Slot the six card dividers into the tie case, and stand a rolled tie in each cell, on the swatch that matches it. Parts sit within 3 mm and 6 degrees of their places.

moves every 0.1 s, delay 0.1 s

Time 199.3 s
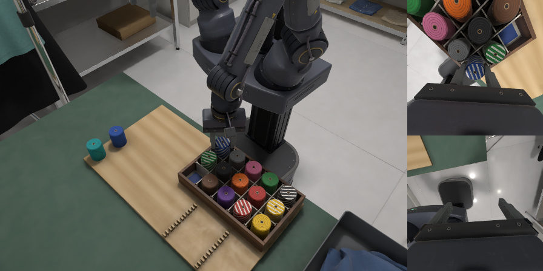C549 R449632507500600500434500575110e501550562 L513678391500600500400500499044e544553419

L501504500
hold
hold
hold
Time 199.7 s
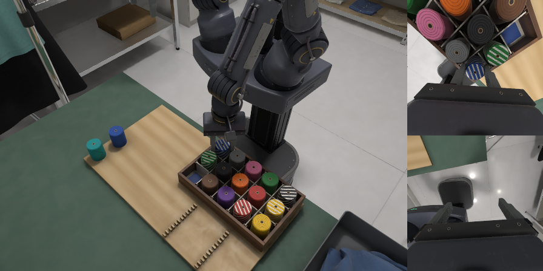C549 R449632507500600500434500575110e501550561 L513679391500600500400500499051e543554418

hold
hold
hold
L501493501
L500485501
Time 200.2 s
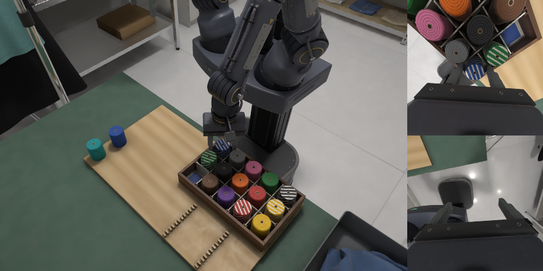C549 R449632507500600500434500575110e501550561 L513678391500600500400500499057e544553419

L494481502
L485480503
L469485506
L455491509
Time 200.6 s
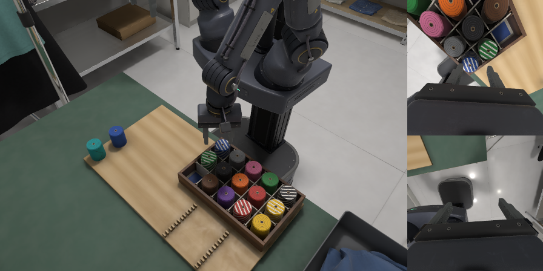C549 R449632507500600500434500575110e501550561 L506671393499600500400499498057e545551423

L447496511
L448498511
L448499511
L447499511
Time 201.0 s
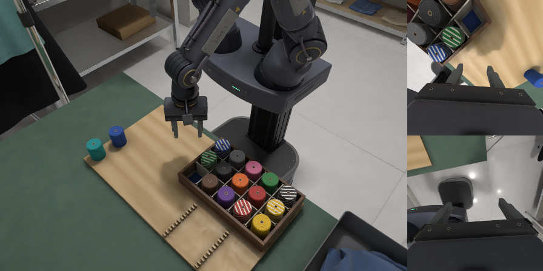C549 R449632507500600500434500575110e501550561 L485670397500600500400500499057e534555426

L447500511
L447500510
L448499510
L447499511
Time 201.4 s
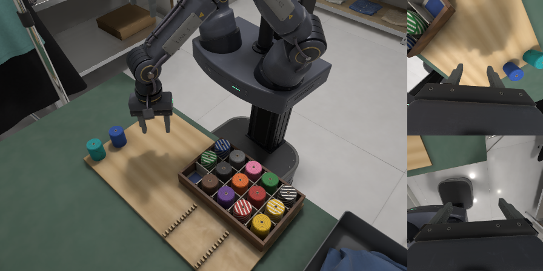C549 R449632508500600500434500575110e501550562 L459670403500600500400500498057e517566430

L448501510
L450502509
L459505508
L467509507
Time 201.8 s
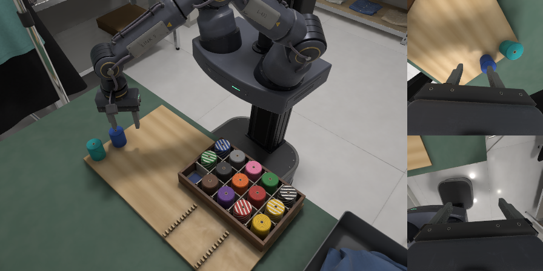C549 R449632508500600500434500575110e501550562 L438671408500600500400500499057e505580432

L481510503
L492509501
L498504500
hold
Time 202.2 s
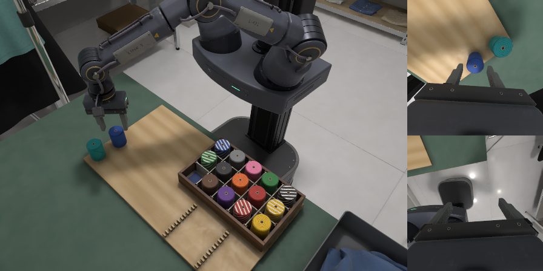C549 R449632508500600500434500575110e501550562 L432675409500600500400500499057e501586432

hold
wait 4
L501499499
hold
hold
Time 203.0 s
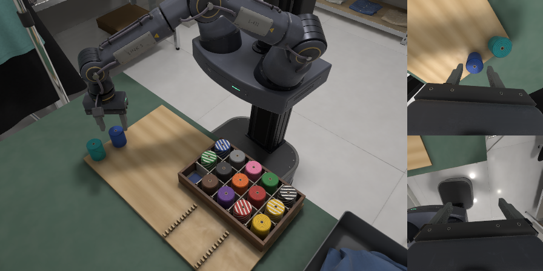C549 R449632508500600500434500575110e501550562 L432675408500600500400500499057e501586432

hold
L502506499
L502512499
L502514499
L502511500
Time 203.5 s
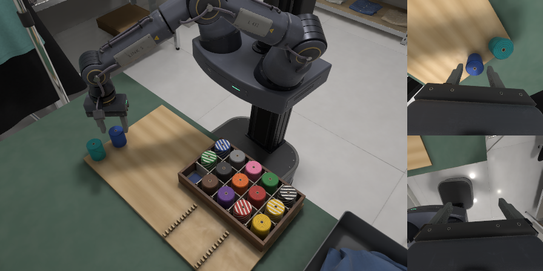C549 R449632508500600500434500575110e501550562 L432678408500600500400500499057e500588432

L502506500
hold
L501499500
L501499500500500500483
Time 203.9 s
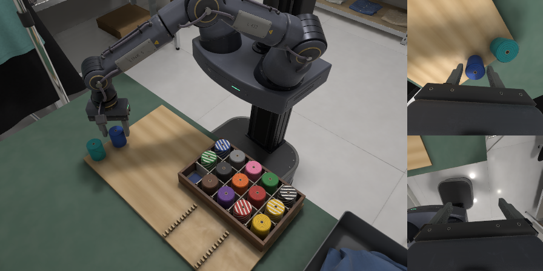C549 R449632508500600500434500575110e501550562 L432681408500600500400500499057e500589432

L501499500
hold
hold
hold
hold
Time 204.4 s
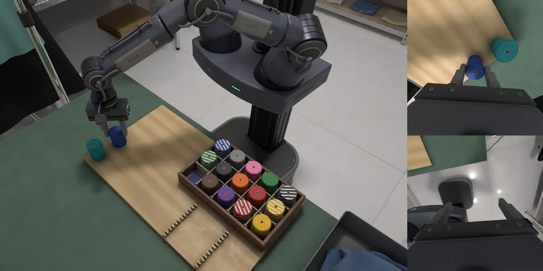C549 R449632508500600500434500575110e501550562 L432681408500600500400500499044e500589432

hold
L501499500500500500495
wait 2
L502492500
L501482500
L501469500
L502461500
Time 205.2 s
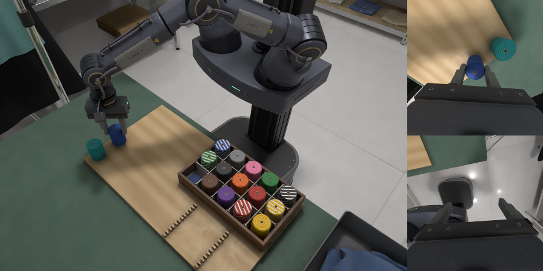C549 R449632508500600500434500575110e501550562 L432676408500600500400500499044e501586432

L506460497
L513466493
L527478486e517475499
L540486478
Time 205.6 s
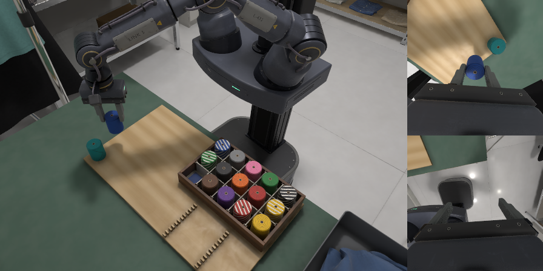C549 R449632508500600500434500575110e501550562 L434662407500600500400500499044e505579432

L548492473
L550497472
L550500472
L549500473
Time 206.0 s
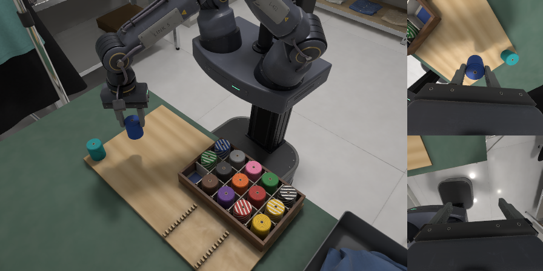C549 R449632508500600500434500575110e501550562 L456658394499600500400499499044e520564427

L549499472
L549499472
L549500472
L547501474
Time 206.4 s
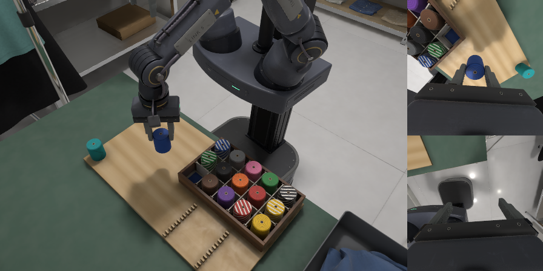C549 R449632508500600500434500575110e501550561 L477658381500600500400500499044e532558420

L540505478
L532508482
L520509489
L510509495
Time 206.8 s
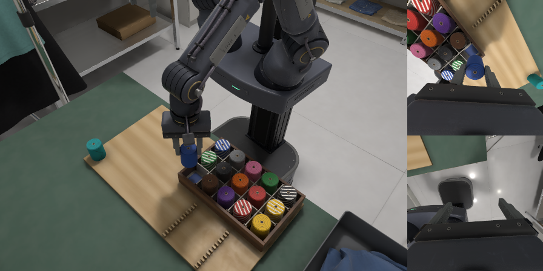C549 R449632507500600500434500575110e501550561 L492661372500600500400500499044e538557416

L504506499
hold
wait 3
L500499501
hold
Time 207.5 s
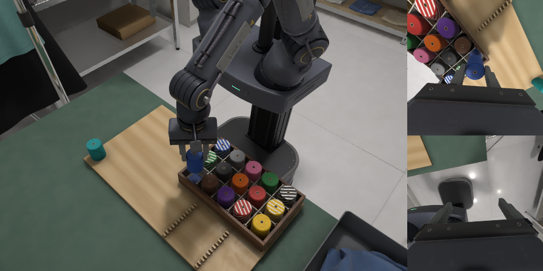C549 R449632507500600500434500575110e501550562 L493663371500600500400500499044e538557415

L500499501
hold
hold
hold
L501505500
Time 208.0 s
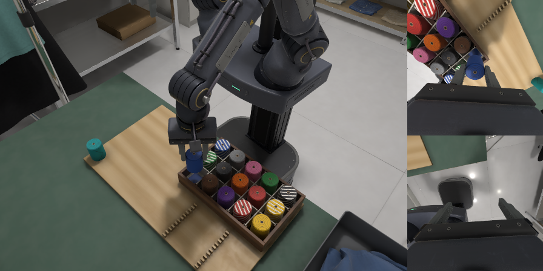C549 R449632507500600500434500575110e501550562 L493663371500600500400500499044e538557415

L501512499
L501521499
L501527500
L501527500
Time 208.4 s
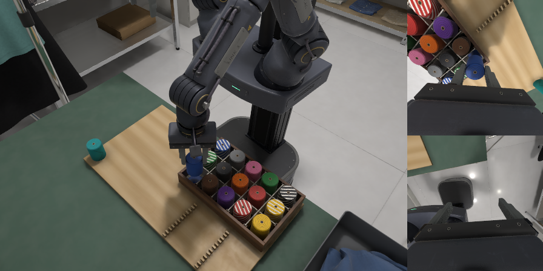C549 R449632507500600500434500575110e501550561 L493670371500600500400500499044e534561413

L501522501
L501514501
L501508501500500500513
L501504500
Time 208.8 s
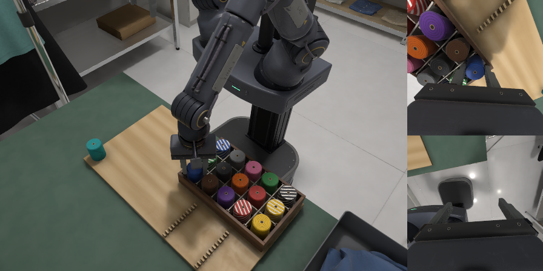C549 R449632507500600500434500575110e501550562 L493679371500600500400500499044e531564410

L501501500
hold
hold
hold
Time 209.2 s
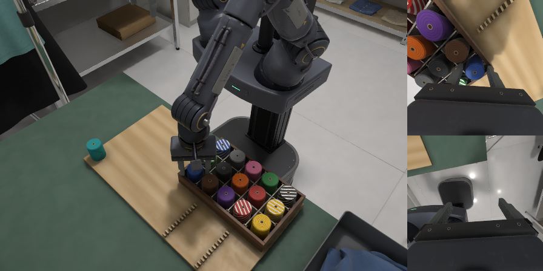C549 R449632507500600500434500575110e501550562 L493679371500600500400500499057e531564410

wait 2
L501493500
L501484500
L502470502
L504460504
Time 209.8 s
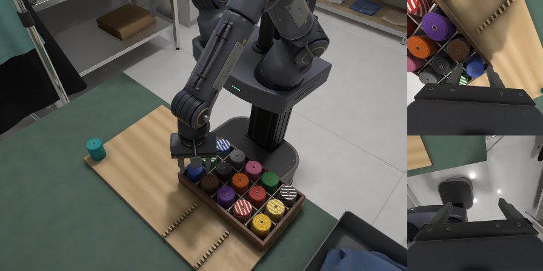C549 R449632507500600500434500575110e501550562 L493673371500600500400500499057e534561412

L512455511
L520457518
L528465526
L534474531
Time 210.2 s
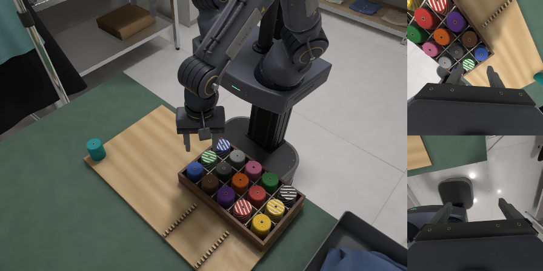C549 R449632508500600500434500575110e501550561 L501655378500600500400500499057e548550421

L537480534
L538483534
L539485534
L537486533
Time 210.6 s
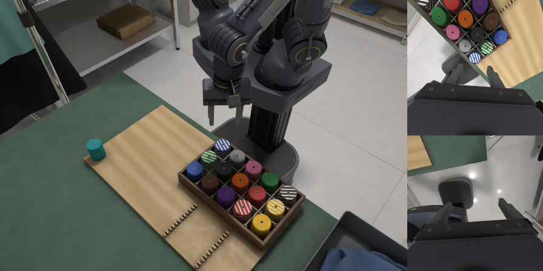C549 R449632507500600500434500575110e501550561 L517647392500600500400500499057e572544427

L532487529
L525490522
L517493515
L510495510
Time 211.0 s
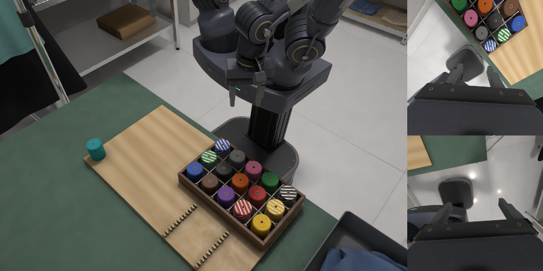C549 R449632507500600500434500575110e501550561 L528643402500600500400500499057e592547428

L505498505
hold
hold
hold
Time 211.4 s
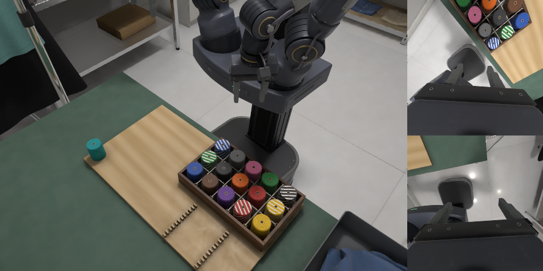C549 R449632507500600500434500575110e501550561 L530643403500600500400500499057e594547427

hold
L501499500
hold
hold
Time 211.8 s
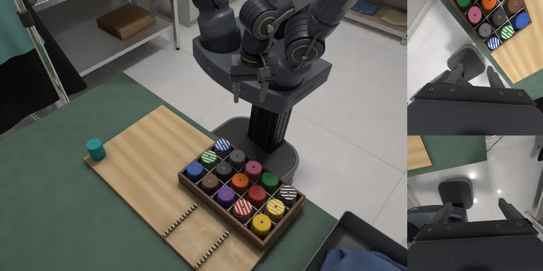C549 R449632507500600500434500575110e501550561 L530642403500600500400500499057e594547427

hold
hold
hold
hold
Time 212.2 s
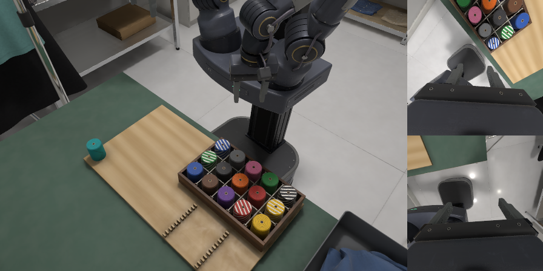C549 R449632507500600500434500575110e501550561 L530642403500600500400500499057e594547427

done
